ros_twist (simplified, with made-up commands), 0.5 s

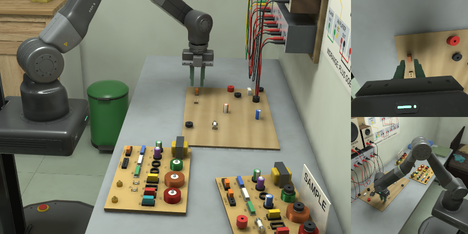R 541 265 58, 0 0 -100, 100 0 0, 24. Base. Camera 565 -1333 735, -6 89 -46, 100 7 1

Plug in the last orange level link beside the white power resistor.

twist: {linear: {x: 0.000, y: -0.001, z: -0.002}, angular: {x: 0.00, y: 0.00, z: 0.00}}
gripper: {position: 0.024}
cmd_vel: {linear: {x: 0.000, y: 0.000}, angular: {z: 0.000}}
